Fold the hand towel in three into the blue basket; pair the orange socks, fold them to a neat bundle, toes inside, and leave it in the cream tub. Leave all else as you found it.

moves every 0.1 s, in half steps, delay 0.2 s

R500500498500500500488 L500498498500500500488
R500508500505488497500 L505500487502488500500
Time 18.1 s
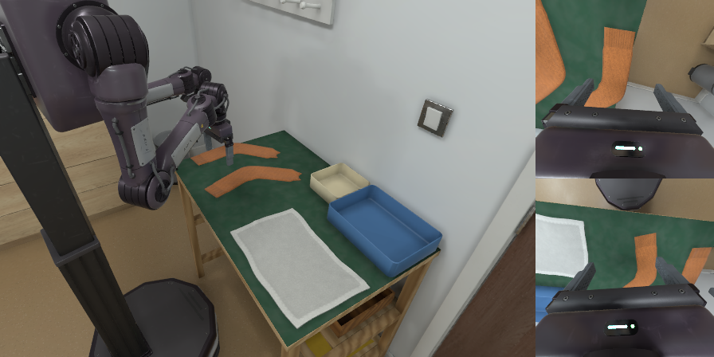C538 R458651472500600500433500574110e429617388 L432669558500600500433500574110e371613491

R500520502513472493470 L514504470502472498470
R499532504514456489500 L523506454503456495500
R499542506512444487460 L529508443505444493461
R502546508508438488464 L532510438503438493500
R502548510502436489460 L534510438503436493471
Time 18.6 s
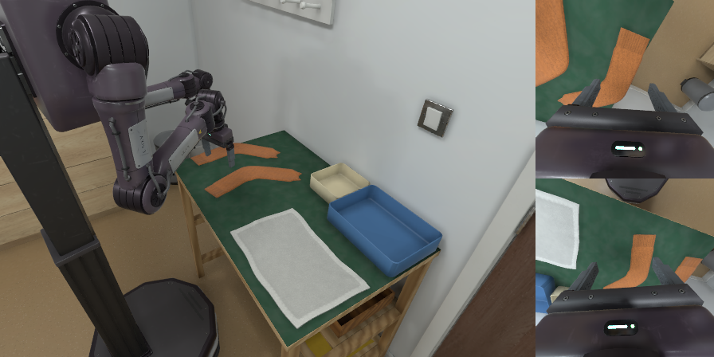C538 R458655473504600507420499559099e428617384 L435670553502600501420500559087e369614488

R502548510496438489500 L534510440502436491500
R500546510492438490476 L532512440500436492484
R500542510490442492500 L529510443500442492500
R499536506491452496500 L524508450500452492500
R499522504495468497500 L514504468501468494500
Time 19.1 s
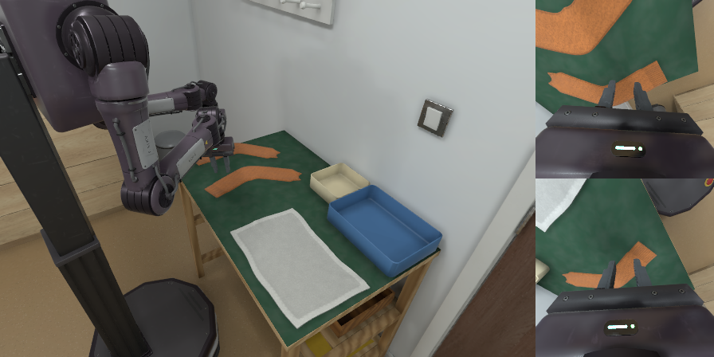C538 R459670476509599510400509497031e433616383 L446673534507600506400507497032e368615481

L505500487
R498500498
hold
hold
hold
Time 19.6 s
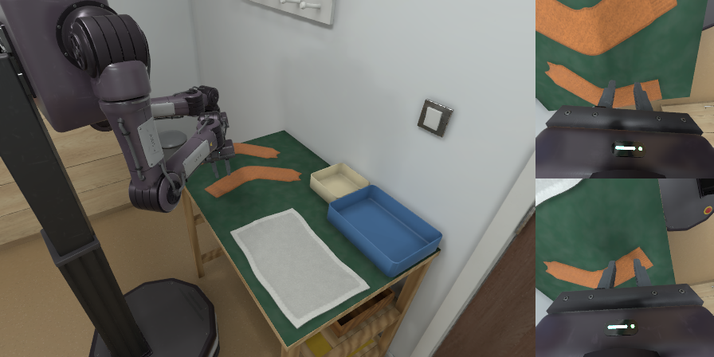C538 R459674477509599508403511478031e436616385 L449674529509599509403511478032e368616478

L498498498
R498498498
hold
R498498498 L498498498
R498498498
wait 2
B502500495
B504499488
B507498480
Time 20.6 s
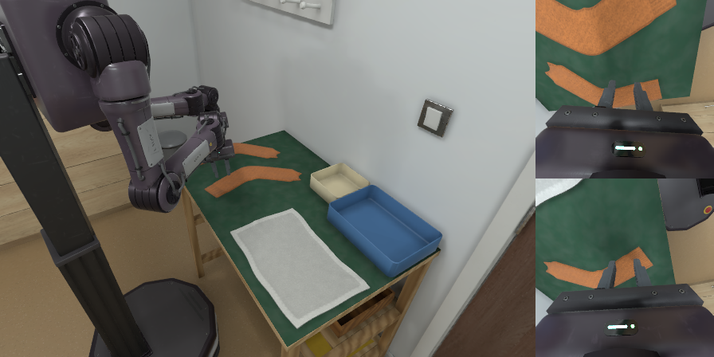C538 R459674477509599508403510478031e436616385 L448674529509599508403511478032e368616478

B511497472
B514497464
B516496457
B518495451
B520494445
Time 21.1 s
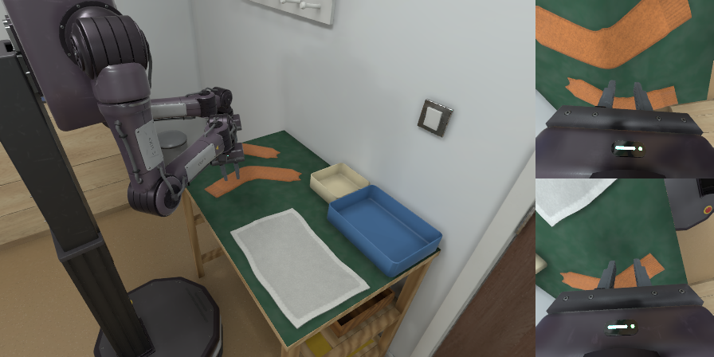C538 R470674471510599507401510488031e437616382 L464674524510599507401511488032e378616481

B522494439
B524493434
B526492430
B527492426
B528492423
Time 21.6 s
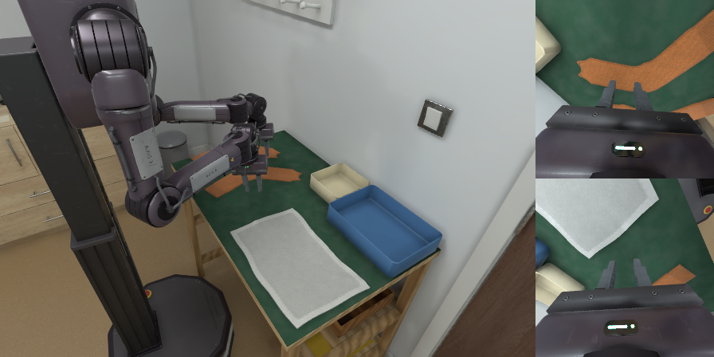C538 R490674454511599505401511511031e438616375 L497674506511599505401511511032e402616485

B528491421
B529491420
B529491419
B530491419
B529491420
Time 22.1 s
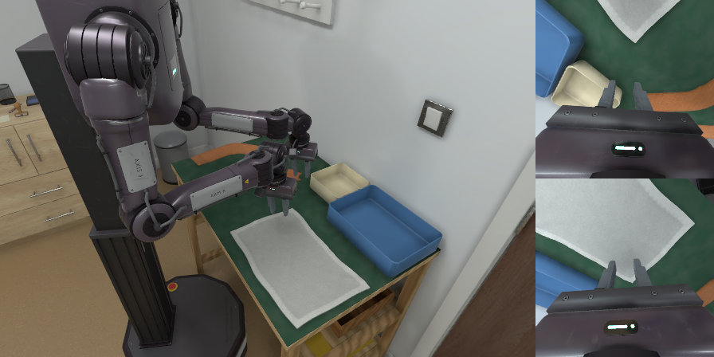C538 R509674429512599502408510537031e437616366 L530674477512599502408511537032e435616481

B528492421
B527492424
B527492427
B525493431
B523493436
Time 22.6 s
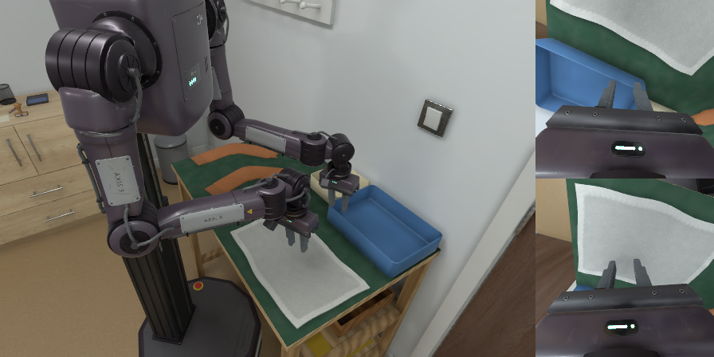C538 R521674392512599498425510566031e433616357 L557674431512599498425510566032e466616468

B521494441
B520495447
B517496453
B515496461
B512497468
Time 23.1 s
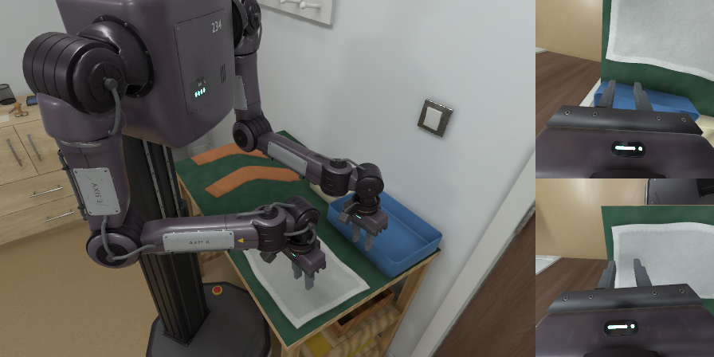C538 R522674367511599495441510580031e428616351 L565674397511599495441510580032e487616451

B509498475
B506498482
B504499490
hold
hold
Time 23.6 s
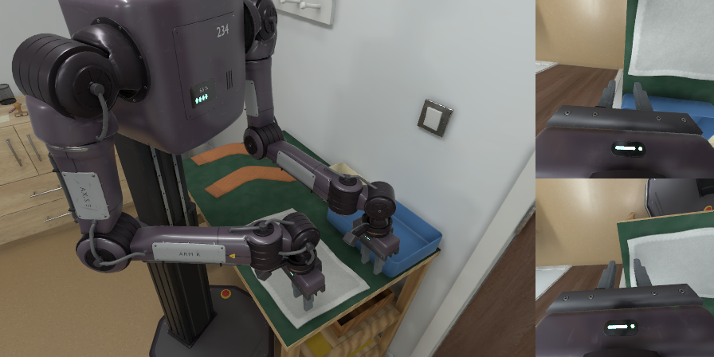C538 R521674353511599494451510586031e426616349 L567674379511599494451510586032e495616441

hold
hold
hold
hold
R498518502503500503500 L499518504503500503500
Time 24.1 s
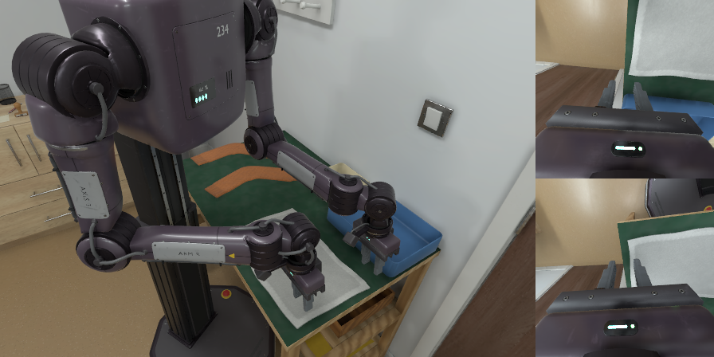C538 R521674353511599494451511587031e426616348 L567674378511599494451511587032e496616440

R499542506503500505500 L500542508503498505500
R504566509504498509500 L502564510504498509500
R504576509506498511500 L503576512506498511500
R502566508506498511500 L500566510506498511500
R501546504504500507500 L498546509504500507500
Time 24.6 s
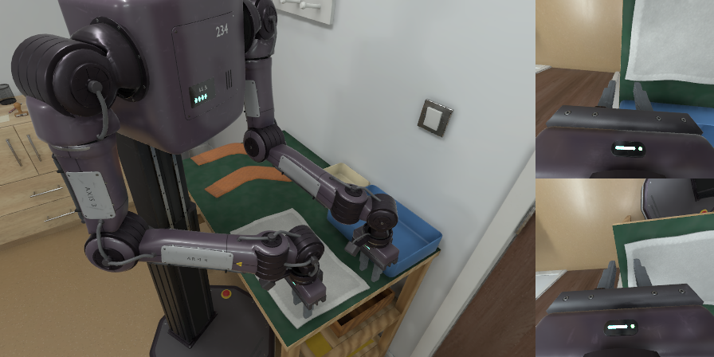C538 R521683354506600496450506586031e429617349 L568683379506600496450506586032e496615436

R501522504502500502500 L497522507
hold
hold
hold
R498520498502500502500 L500520500504500501500
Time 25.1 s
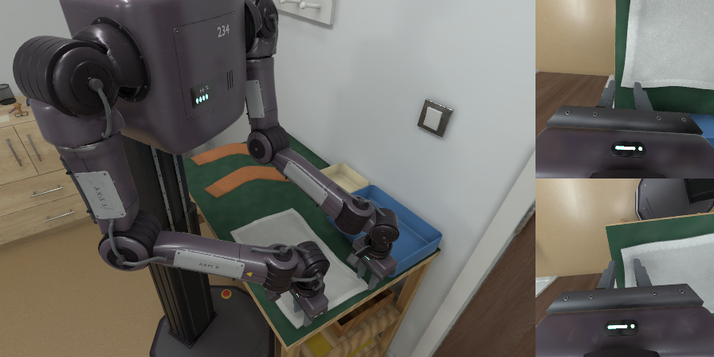C538 R522694355501600500449500586031e435616349 L568694381500600500450501586032e499613432

R498540498505500505500 L500540500507500503500e530492487
R500544500507500505500 L500542500505500505500e532490487
R500536502 L500536502505500503500
R496520501502500500500 L498518500
L496506501
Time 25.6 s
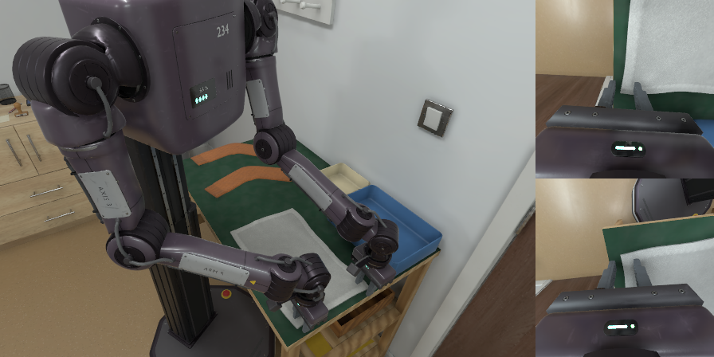C538 R522702355498600504449495586031e438616350 L568702381498600504450496586032e503612430

L497506503
L497506503
R496506501500500500494 L497506503500500500493
R497504503 L495504505
R495504505498500500487 L495502505498500500486
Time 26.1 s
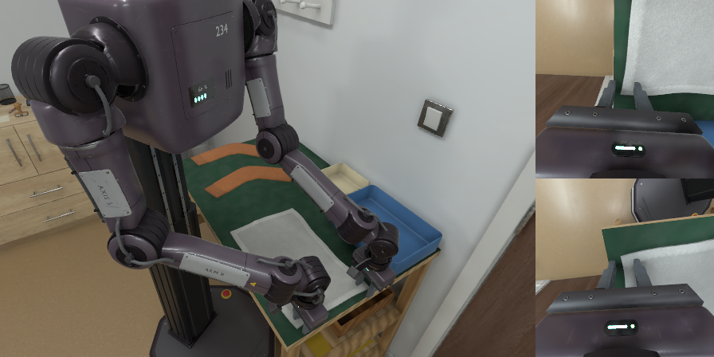C538 R522702355498600505449495586032e440616350 L568703381498600505450495586033e505611428

R493502508 L494502509
R492502510498500500483 L490502512500500500480
R493504506 L494502509
R493504508500500500493 L494504509500500500493
R491504508500500500493 L494504509500498500493
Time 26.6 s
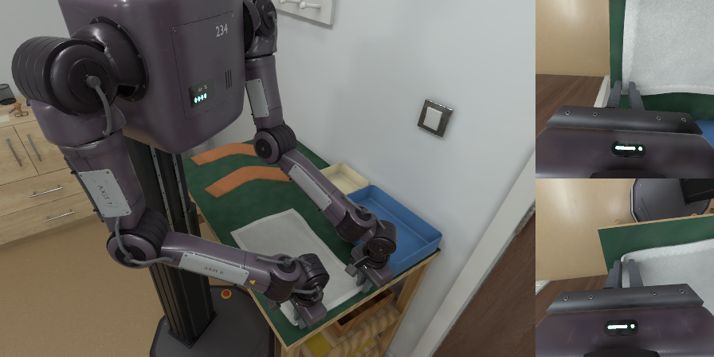C538 R521702356498600504449495586013e439616350 L567702382498600505450495586013e503612430

L490506512
R490506508 L490506512500500502500
L490508512
R491508504 L492508510500500502490
R491506504 L492506510
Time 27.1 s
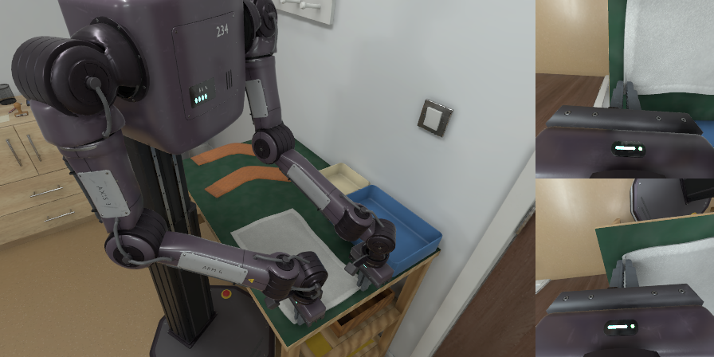C538 R521702357499600505450495586003e438616350 L567702383498600504449496586005e502612431

L492506512502500502500
R491504506 L492504512
R488490511 L489490517
R485474515 L485478517
R486464513 L487468517
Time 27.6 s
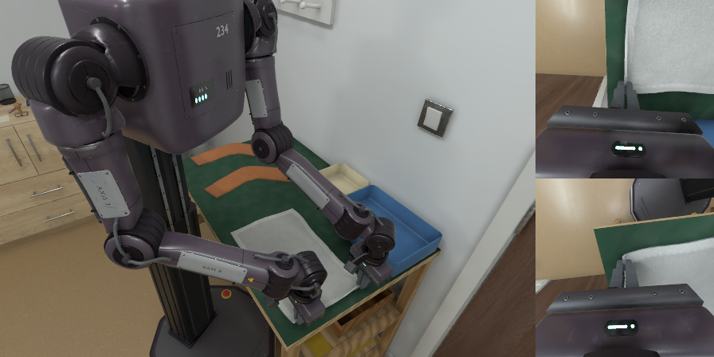C538 R520702358498600504449495586003e437616350 L567701384498600504449495586003e502613431

R488464513 L488464513
R491478508 L491476508
hold
hold
L500500500
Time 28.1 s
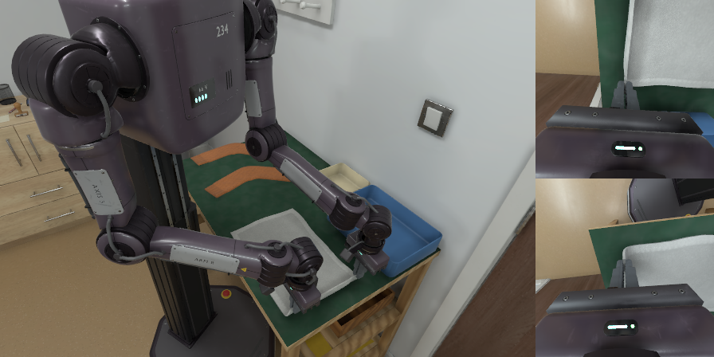C538 R518695361498600504449495586003e433617353 L564694387498600504449495586003e497615437

hold
hold
hold
L497498503
hold
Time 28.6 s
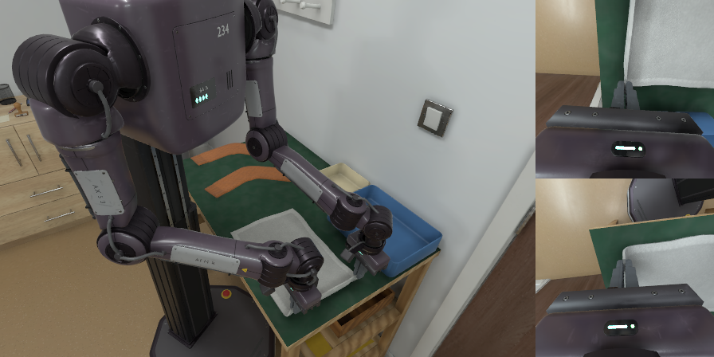C538 R518695361498600504449495586003e433617353 L564695387498600504449495586003e497615437

hold
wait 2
Le503502505
hold
R494492509 L494494509e497502517
R484480522 L485482524498500498500
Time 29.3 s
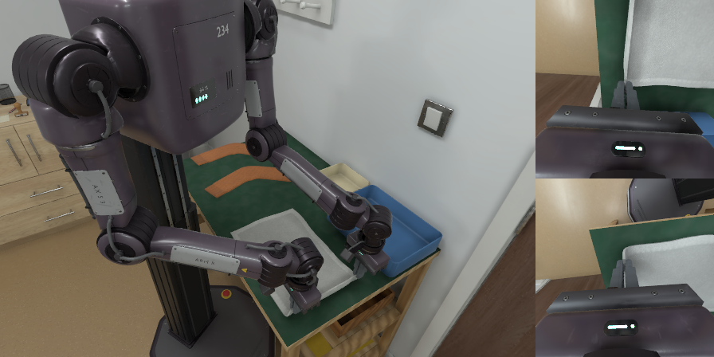C538 R518695361498600504449495586003e433617353 L564695387498600504449495586003e497615438

R473468538498500498500 L472468541
R461454555 L461454555
R455452565498500498500 L453452569
R450464570498500498500 L449462576498500500500
R450484572 L447484577498500498500
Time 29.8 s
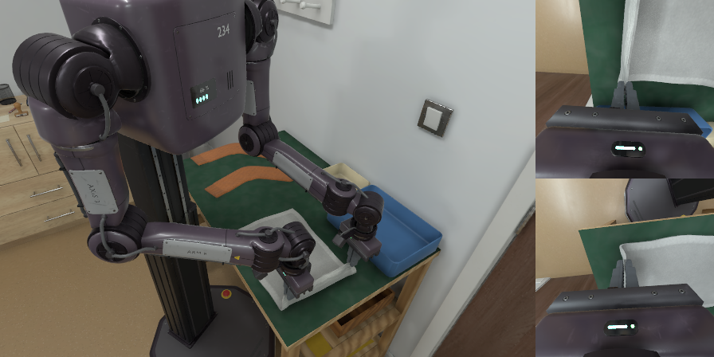C538 R513688369498600503449496586003e426617354 L559688395499600503449497586003e490617448

R450510572498500500500 L449510576498500498500
R453528569498500498500 L452528574
R458538560 L457538565
R462542551500500500500 L463542555500500498500
R470542541 L468544544
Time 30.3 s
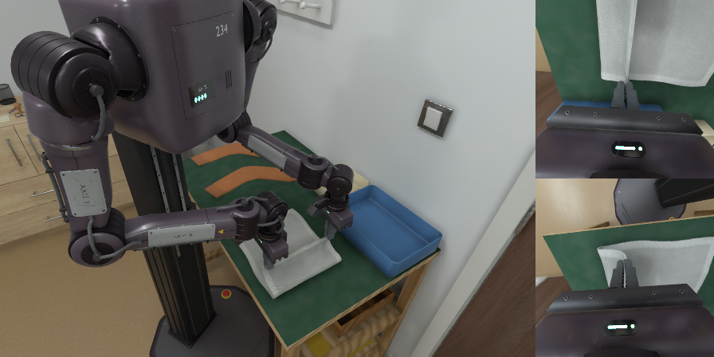C538 R499686389500600501449499586003e420616349 L545686416499600501449499586003e470614461

R475542534500500498500 L475542536
R480536529 L480536529500500498500
R486526519 L484526520
R494512509500500500500 L492512510
hold
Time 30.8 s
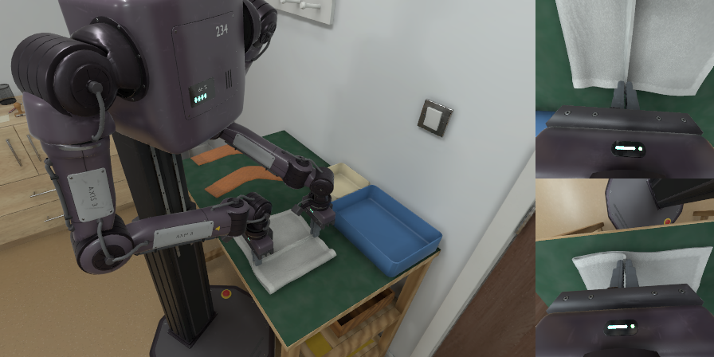C538 R492697399501600500449500586003e423616347 L538697427500600500449500586003e459611459

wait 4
L500500500
hold
hold
hold
R496498501500500500532 L498498500500500500533
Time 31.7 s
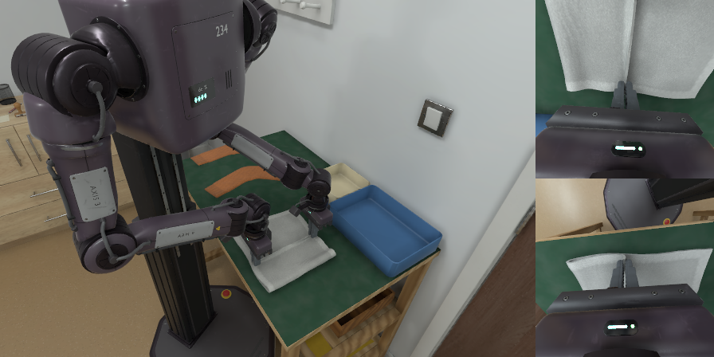C538 R491699401500600500449500586003e424616347 L537699429500600500449500586003e458610459

L496498501
R497498503
L497498503
hold
R497496503 L497494503
R490484512 L492482510
R486472519 L488472519
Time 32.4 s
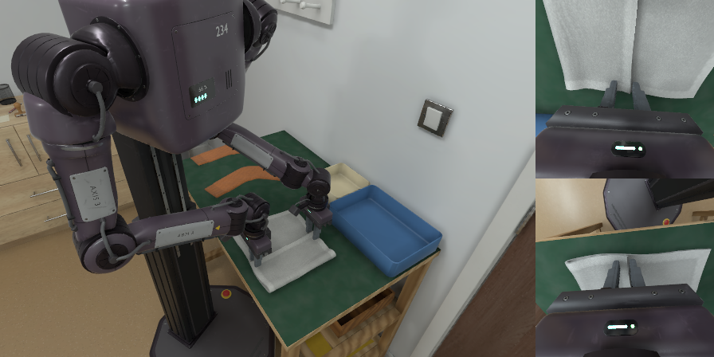C538 R491699401500600500449500586017e424616347 L536699429500600500449500586027e458610459

R489480515 L489480515e488492519
Le502498526
Le510500527
R500498502 L498498502e507498523
R485490528 L483490526e483488518
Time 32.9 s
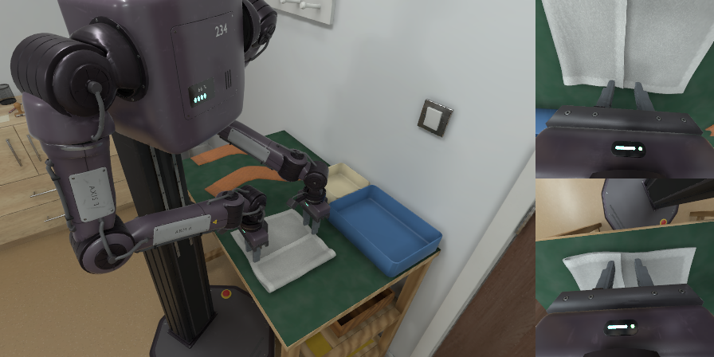C538 R488695404500600500449500586035e423616347 L534695432501600500449500586036e456609463

R467480558500500500497 L469482554498500500497e457476509
R454486579 L456486573e444468496
R451498586 L454498579e449468492
R453506586 L456506579e462472504
R456506583 L459506574e471476516
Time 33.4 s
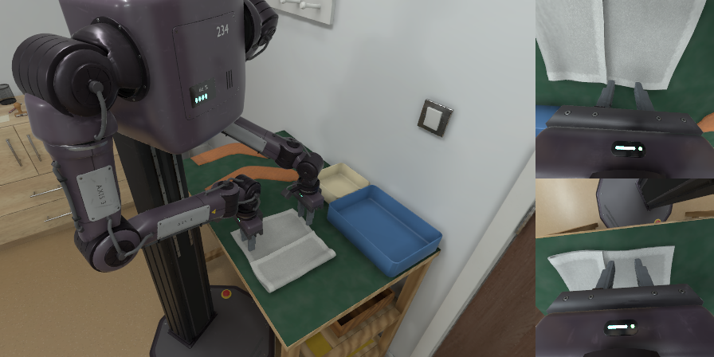C538 R485693413500600500450500586035e425616349 L531693440500600500449500586036e449604466

R465504567 L467504558e480480521
R475502544 L478502541
R486500521 L488500521
L493500504
L497498497502500500500
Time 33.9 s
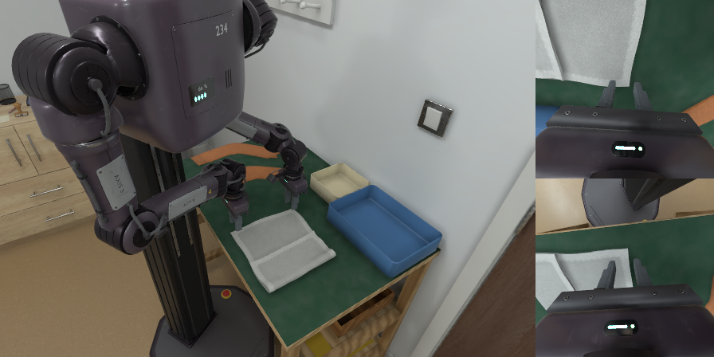C538 R473694435500600500450501586032e430617358 L520694460500600499449501586033e441598469

hold
L500500500
R498502500 L500502500
R499516496498498498500 L497516497498500498500
R500534492495498497500 L497534495495498497500
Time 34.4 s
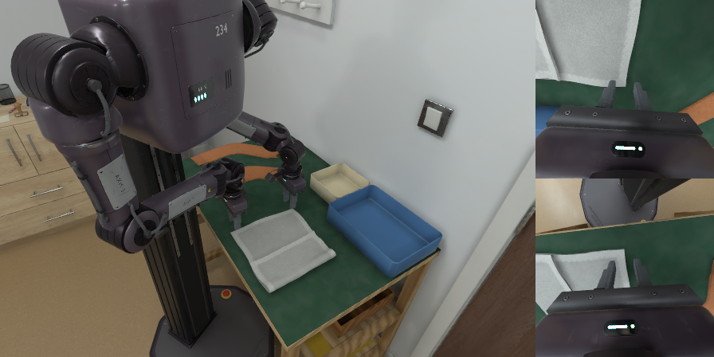C538 R472694436500600500450500586032e430617359 L519694461500600500449500586033e441597469

R500540492495500495500 L497540497493498495500
R499536496495500497493 L498536498495500497493
R500520498498500498500 L499520496498500498500
R499506496500500498486 L501506494500500498486
R503504493 L501506496500500500500
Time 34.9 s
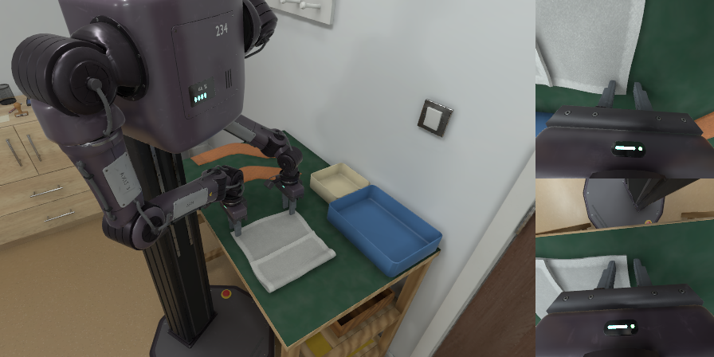C538 R472702435503600496449505586032e433617361 L518702461502600496449505586032e443599470

R501504494500500502490 L501504496500500502491
R502504491500500502491 L503504493500500502491
R503506487500500500495 L502504491500500500494
R503506487500500500495 L504504489500500500494
R503506487498500500495
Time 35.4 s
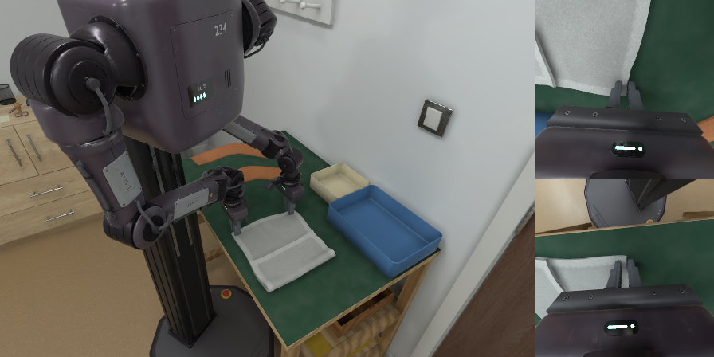C538 R473702434503600496449505586011e433616360 L519702459503600495449505586012e443599469

R503506487 L500510492
R503506487 L498508492
R503510485
L500508492
hold
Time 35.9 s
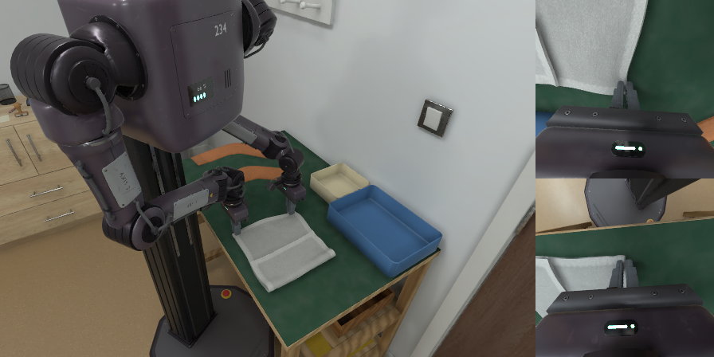C538 R474702433503600496449505586005e433617360 L520702459503600496449505586004e444600469

R503508485498500500490 L500504490
R506494478 L503492485
R509478474 L506476480
R507470476 L508464480
R506464482 L507464484
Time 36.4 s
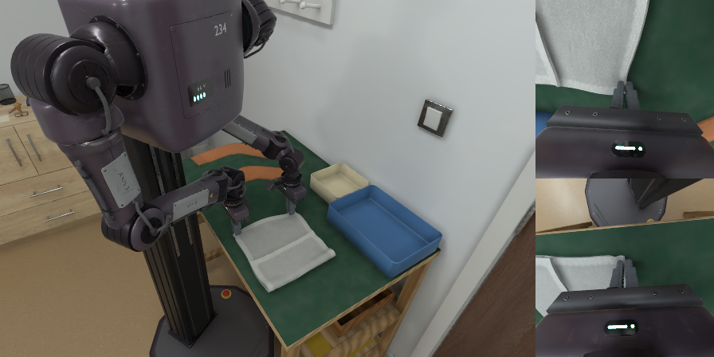C538 R474701432503600496449506586003e433617358 L520701457503600495449505586004e444600469

R502476489 L502476491
hold
hold
L500500500
hold
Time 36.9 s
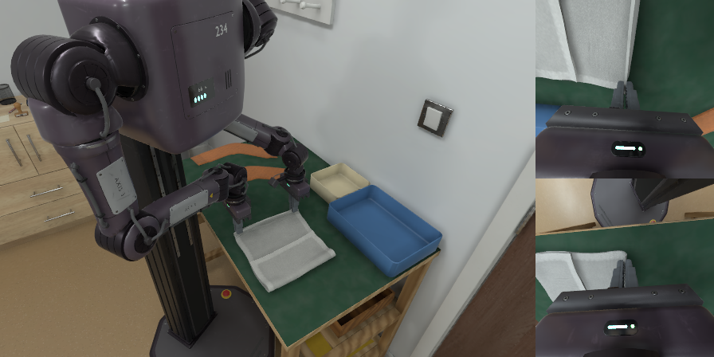C538 R476695428503600495449506586002e432617354 L522695454503600495449506586004e442599467

hold
L498500498
R497502497 L497500497
hold
hold
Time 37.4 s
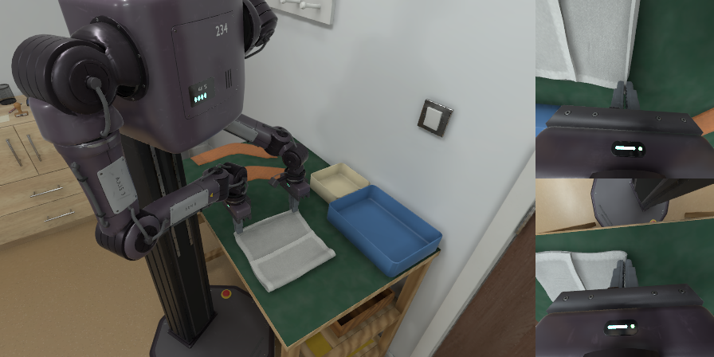C538 R476695428503600495449506586002e432617354 L522695454503600495449506586004e442599467

hold
R507488484502500502500 L507488486502500500500
R516476468 L516476470
R523464452 L524464452
R530456440 L532454440502500502500
R535454433502500502500 L537454435
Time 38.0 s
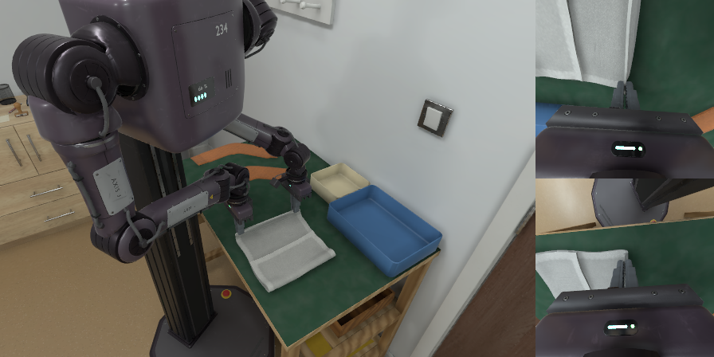C538 R477693426503600496449505586002e430617352 L523693452503600496449505586004e443600467

R536462431 L537462433
R538482429 L538480430502500502500
R539502426500500500500 L540500428
R540518428 L540518430
R538528430502500502500 L539528432502500500500
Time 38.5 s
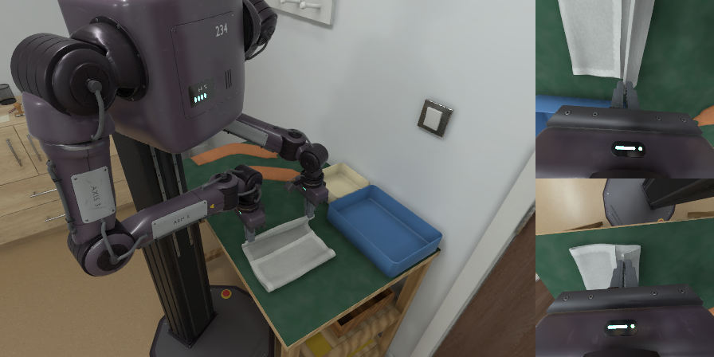C538 R488683407502600498448503586002e423616345 L534683433501600498449503586004e452606468

R532534440 L532532440
R526536449 L526534449500500500500
R520538459 L522536459500500500500
R515538464 L517536466
R512534471 L515532472500500500500
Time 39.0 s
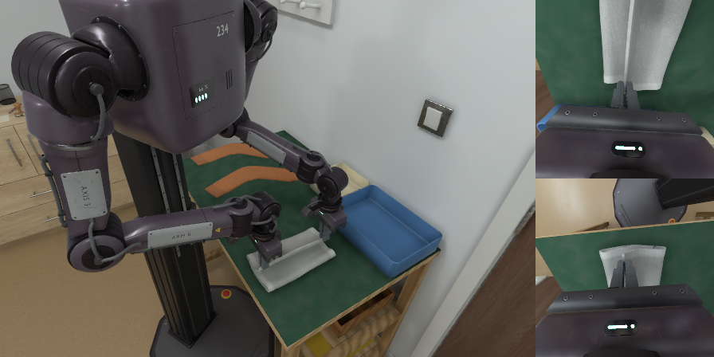C538 R498690389501600499448501586002e420616348 L544690416501600499449501586004e471614465

R511526477 L512526479
R505514487500502502500 L506514489
hold
R496500501500500500500 L498498500
hold
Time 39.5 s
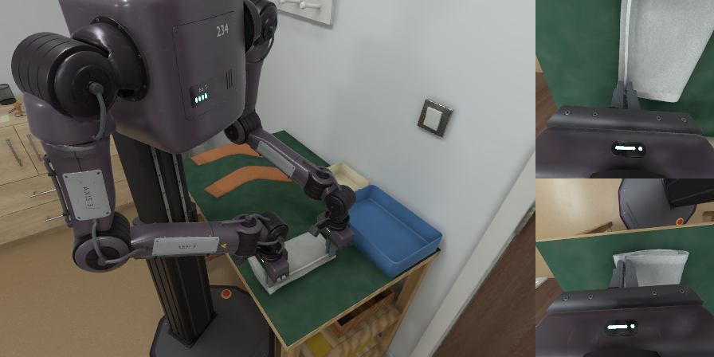C538 R502698382501600499449501586002e423616348 L548698409500600500449500586004e479616461

R498498500500500500533 L498500500500500500531
L500500500
R500498498 L500498498
L500496498
hold
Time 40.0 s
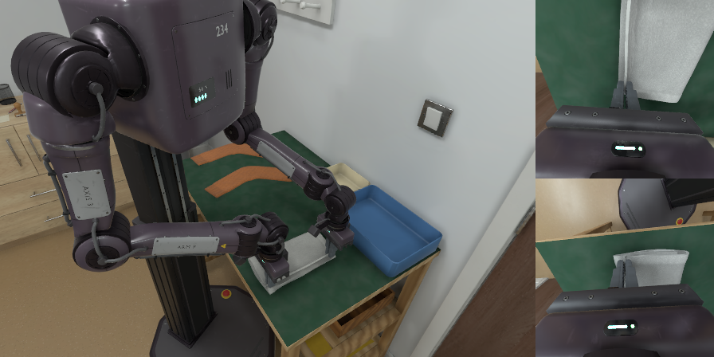C538 R502698382500600500449500586002e423616348 L548699408500600500449500586004e479616461

L500498498
R502494498 L499496496
R505482487 L506482489
R510470481500504500500 L510468481500504500500
R502470489500524500500 L504468491500524500500
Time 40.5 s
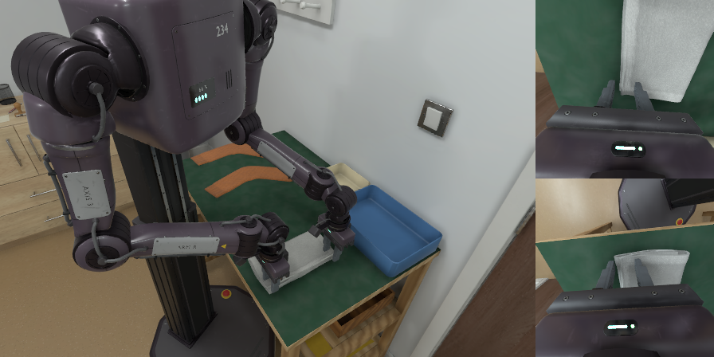C538 R502698381500600500449500586035e423616348 L548698408500600500449500586035e480616460

R493474504500546500504 L495476505500546500505
R486484511500558500500 L492484518500558500500
R485492515500560498506 L490492522500562500507
R483498518500562500500 L490498521500562500500e507498521
R485498515500562500503 L490498519500562500505
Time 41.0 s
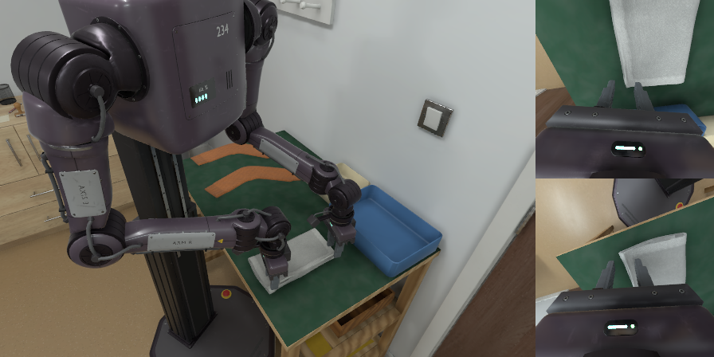C538 R502691380500600500477500597035e419616351 L549691407500600500476500597035e480616462

R485498517500560500500 L490498521500560500500
R485500515500560500500 L490500521500560500500
R483500516500562500500 L490500522500562500500
R483500516500562500504 L490498521500560500505
R483500518500560500500 L488498521500560500500
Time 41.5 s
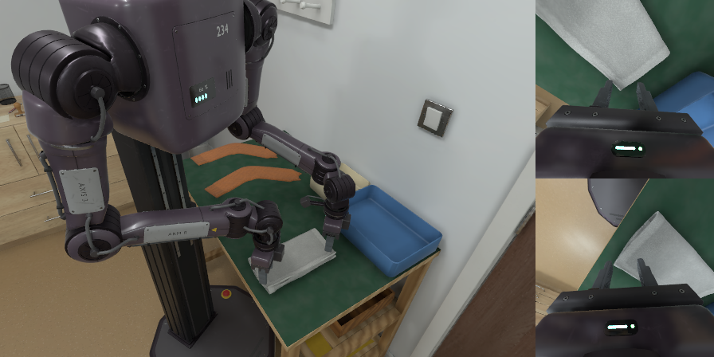C538 R498691384500600500535500594044e416616353 L547691413500600500535500594044e481615468

R485500515498558500500 L488500521500560500500
R486498513498552498500 L492500518500552500500
R488498511500542498500 L493498514500542500500
R491500506500524500500 L495498505500524500500
R497500503500508500503
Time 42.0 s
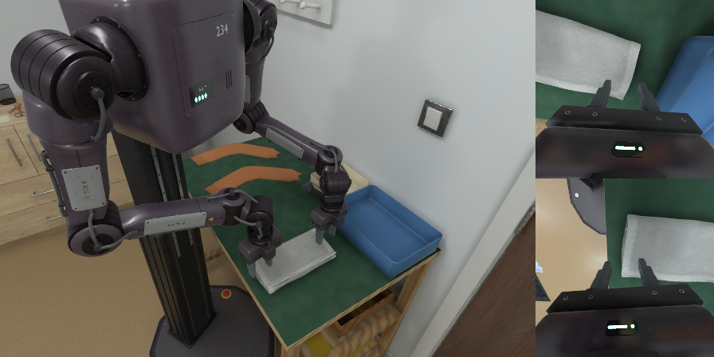C538 R495691388500600499577501564048e415615356 L545691418500600500577500564049e484613474

hold
hold
L498498500
R496498499500498500503
hold
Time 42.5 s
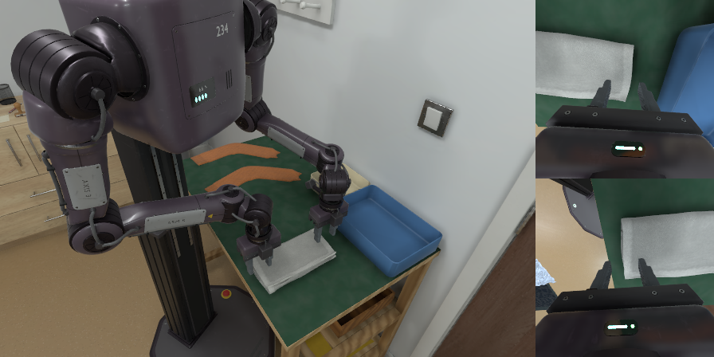C538 R494691390500600499586500551048e415615357 L544691419500600500586500551049e485613475

hold
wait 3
L496498501
R498498502
hold
hold
